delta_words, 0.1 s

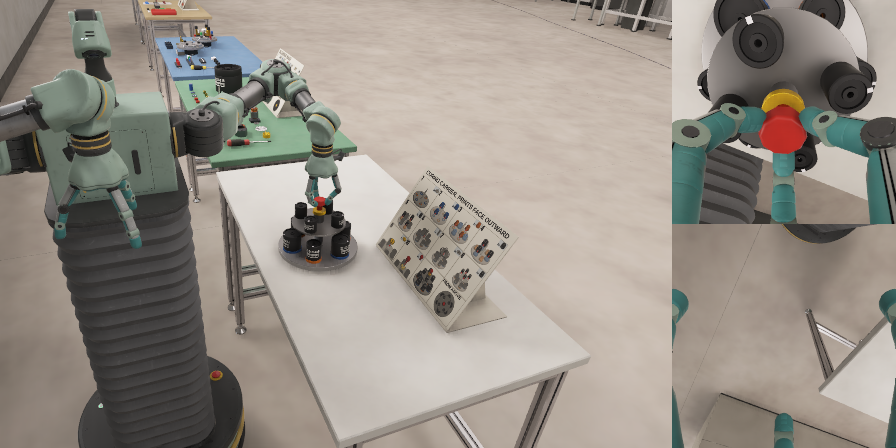R -395 488 771, 0 100 0, 93 0 38, 142, tips 0 -82 147, 71 41 147, -71 41 147. L -13 690 1279, -1 100 1, 99 1 -16, 28, tips 0 21 145, 19 -13 146, -18 -11 146. Base. Camera 866, 3 52 86, 100 -5 0

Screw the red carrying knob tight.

R right 0 tipaway 0t500500500i500500500m500500500 L right 1 up 1 away 1 cw 33 close 15t500472484i465522473m535519474 B500500500
